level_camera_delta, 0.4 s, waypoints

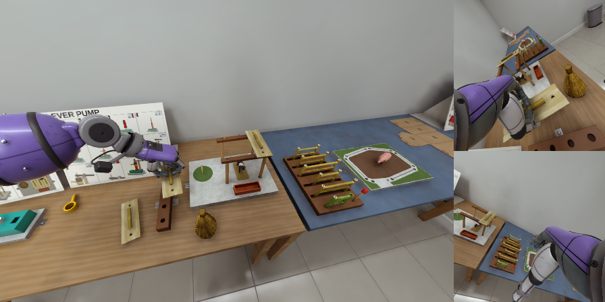R 401 77 118, 0 100 0, 0 0 100, 96, tips 15 -12 123, 21 106 124, 4 106 125, -13 107 122. L -178 397 291, 0 100 0, -94 0 -35, 1, tips 18 -34 106, 19 -56 108, 6 -44 65, -10 -41 57. Base. Head 0 45. Camera 549, 0 70 71, 100 0 0

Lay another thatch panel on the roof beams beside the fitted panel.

R500500500 L624450565500508499499t501497498i501504498m500500500r500500500 B500500500
